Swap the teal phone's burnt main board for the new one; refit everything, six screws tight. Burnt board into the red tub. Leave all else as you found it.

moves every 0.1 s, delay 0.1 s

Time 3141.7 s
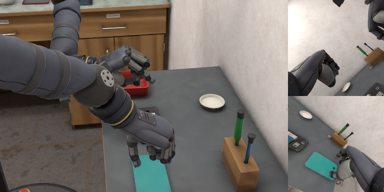C534 R506633391500600501599500512043t515509626i517587628m505546596r490540566l478539559e434537344 L507618445587549498452586518000t521456581i517452624m506456574r490460566l477462560e445594528

Ri506514497m502551520
Rm502532503
Rt500497499
hold
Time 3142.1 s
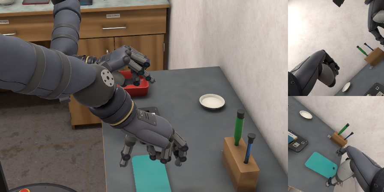C534 R506633391500600501599500512096t515489623i523605625m506604626r490540566l478539559e434537344 L507618445587549498452586518000t521456581i517452624m506456574r490460566l477462560e445594528

Lt501499501i499496501m500500501
Lt512487506i498472505m499499515r500501505
Lt525472508i500439498m498476543r499496527l500502511
Lt531460503i507418479m498424546r496459552l494482538
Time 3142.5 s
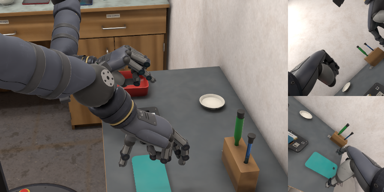C534 R506633391500600501599500512096t515488623i523605624m506606625r490540566l478539559e434537344 L507618445587549498452586518000t527450585i515437628m505457583r490460569l477462560e445594528

Lt525457492i508434472m499394513r493406534l484439539
Lt512464483i509463476m500413486r494401505l479416513
Lt501477485i506487487r496433480l486433490
Lt499491492i504496496m500494495r500486491l497475488
